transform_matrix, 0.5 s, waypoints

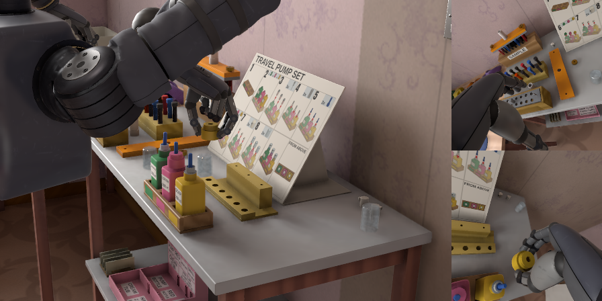R 379 -118 1022, 0 -1 -100, 64 -77 1, 27, tips 16 25 124, 24 67 125, 6 66 125, -10 42 56, -22 42 51. L 397 395 1080, 0 0 -100, -100 0 0, 96, tips 15 12 123, 21 -106 124, 4 -106 125, -13 -107 122, -28 -104 102. Base. Camera -428 -1013 1413, 65 68 -34, 73 -68 1
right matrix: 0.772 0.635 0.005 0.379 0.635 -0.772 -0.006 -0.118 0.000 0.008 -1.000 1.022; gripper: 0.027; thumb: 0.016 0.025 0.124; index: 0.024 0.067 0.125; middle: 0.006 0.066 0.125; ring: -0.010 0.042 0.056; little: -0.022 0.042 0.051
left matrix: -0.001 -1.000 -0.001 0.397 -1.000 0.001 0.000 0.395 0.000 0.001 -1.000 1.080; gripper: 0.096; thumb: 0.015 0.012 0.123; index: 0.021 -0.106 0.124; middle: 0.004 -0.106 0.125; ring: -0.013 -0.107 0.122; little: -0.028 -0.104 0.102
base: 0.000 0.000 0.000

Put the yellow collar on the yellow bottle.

right matrix: 0.759 0.651 -0.001 0.351 0.651 -0.759 0.001 -0.088 -0.001 -0.001 -1.000 1.033; gripper: 0.012; thumb: 0.017 0.044 0.119; index: 0.023 0.057 0.122; middle: 0.006 0.056 0.121; little: -0.021 0.042 0.051
left matrix: -0.001 -1.000 0.000 0.397 -1.000 0.001 0.000 0.395 0.000 0.000 -1.000 1.080
